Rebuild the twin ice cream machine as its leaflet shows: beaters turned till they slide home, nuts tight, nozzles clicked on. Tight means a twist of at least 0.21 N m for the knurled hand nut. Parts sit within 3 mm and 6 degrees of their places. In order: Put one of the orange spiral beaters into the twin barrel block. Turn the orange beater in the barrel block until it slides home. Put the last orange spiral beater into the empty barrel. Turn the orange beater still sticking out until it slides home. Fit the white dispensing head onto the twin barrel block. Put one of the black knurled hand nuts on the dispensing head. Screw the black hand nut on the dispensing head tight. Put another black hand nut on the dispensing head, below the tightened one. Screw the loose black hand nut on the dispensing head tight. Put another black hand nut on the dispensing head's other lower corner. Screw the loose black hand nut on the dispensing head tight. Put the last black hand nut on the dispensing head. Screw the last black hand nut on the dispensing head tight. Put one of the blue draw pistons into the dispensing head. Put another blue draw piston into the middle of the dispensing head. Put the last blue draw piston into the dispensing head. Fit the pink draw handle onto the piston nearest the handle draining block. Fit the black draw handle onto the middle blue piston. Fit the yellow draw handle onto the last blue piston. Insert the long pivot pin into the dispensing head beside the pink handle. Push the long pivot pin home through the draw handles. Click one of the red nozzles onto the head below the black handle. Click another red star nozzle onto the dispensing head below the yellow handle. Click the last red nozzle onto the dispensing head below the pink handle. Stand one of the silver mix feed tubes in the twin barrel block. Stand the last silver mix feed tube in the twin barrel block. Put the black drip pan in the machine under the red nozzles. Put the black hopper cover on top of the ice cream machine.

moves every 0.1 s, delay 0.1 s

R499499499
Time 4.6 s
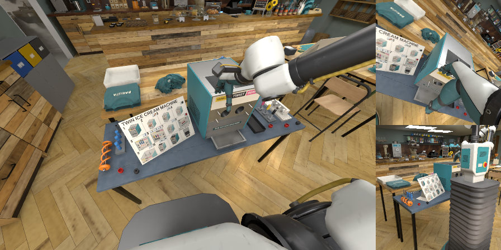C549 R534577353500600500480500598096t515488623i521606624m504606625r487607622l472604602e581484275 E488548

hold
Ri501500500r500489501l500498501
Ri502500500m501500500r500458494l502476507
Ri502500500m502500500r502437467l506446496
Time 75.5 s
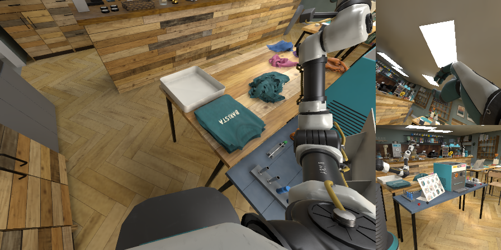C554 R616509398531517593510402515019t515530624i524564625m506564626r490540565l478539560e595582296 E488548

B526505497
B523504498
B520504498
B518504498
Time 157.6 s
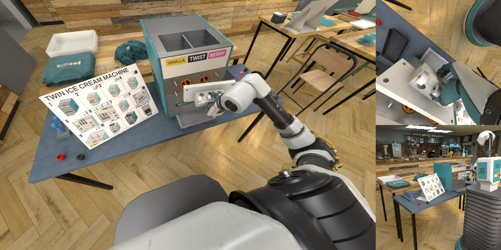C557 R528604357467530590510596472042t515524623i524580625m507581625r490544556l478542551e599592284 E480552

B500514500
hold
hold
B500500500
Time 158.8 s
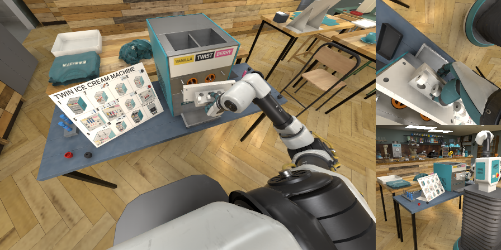C557 R527604358465530589511595472042t516524623i524580625m507581625r490544556l478542551e599592285 E480552

R496494514498489500500
R496494513498490500500
R497495509499492500500
R498495504
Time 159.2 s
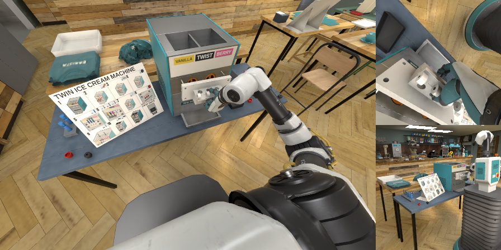C557 R526603363453533582515594470042t516524623i524580625m507581625r490544556l478542551e597593287 E480552

R499496500501498500500
hold
hold
hold
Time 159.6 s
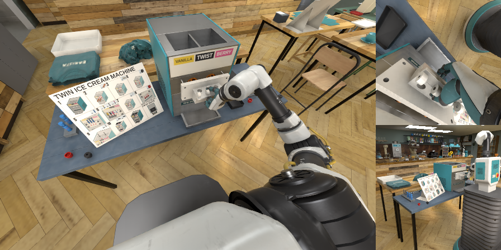C557 R525603364451533581516594471042t516524623i524580625m507581625r490544556l478542551e597593288 E480552

R499497499
R498497500
R498497502
R497496503
R497496504
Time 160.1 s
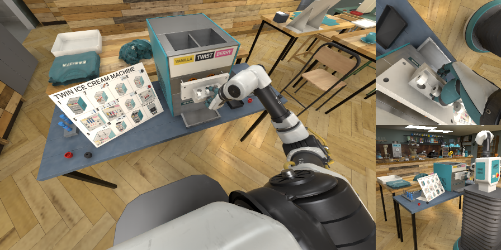C557 R525603365451533581516594471042t516524623i524580625m507581625r490544556l478542551e596594288 E480552

R497497504
R496497506
R496497508
R499497499t501518497i497479496m500480494
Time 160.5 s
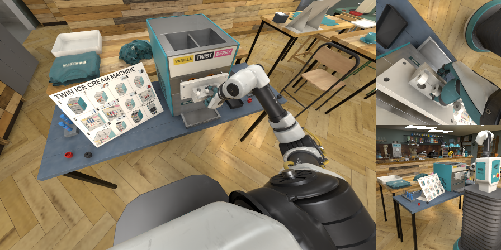C557 R524603366451533581515594471041t516525623i524582625m507582624r490544556l478542551e594595290 E480552

Rt502522494i498482498m499483497
hold
hold
hold
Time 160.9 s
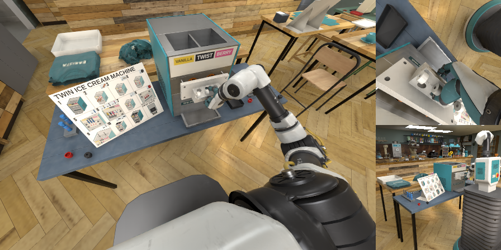C557 R525603365451533581516594471041t516527623i524583626m506583625r490544556l478542551e595594289 E480552

Ri498480497m500481496
R499497500
R498497501
R498497502
R497497504
R496497506
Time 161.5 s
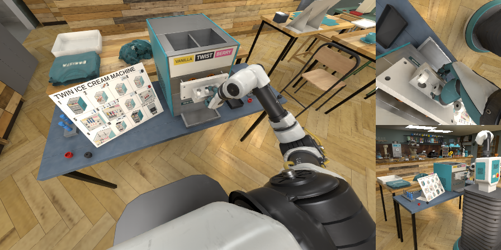C557 R524603366451533581516594471041t516527622i524583626m506583625r490544556l478542551e594595289 E480552

R496497508
R499497500501500500500
hold
hold
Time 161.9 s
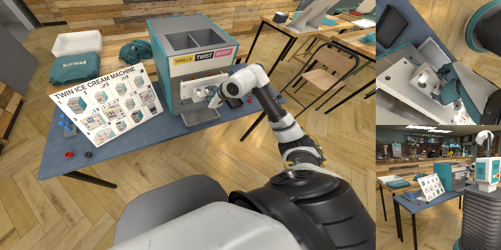C557 R525603365451533580516594471041t516527622i524583626m506583625r490544556l478542551e594595289 E480552

hold
hold
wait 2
R499497501501501501500
hold
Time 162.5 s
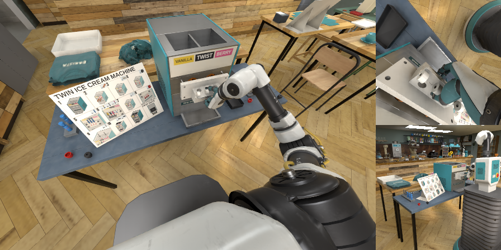C557 R525603365451533581516594470041t516527622i524583626m506583625r490544556l478542551e594595289 E480552

R499498502
hold
R498498501
R497498501
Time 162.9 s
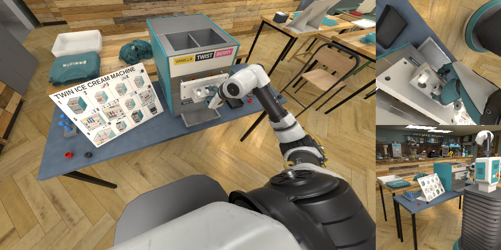C557 R525603366451533581515594470041t516527622i524583626m506583625r490544556l478542551e594595289 E480552

hold
R497497501
R497496501
R497495501
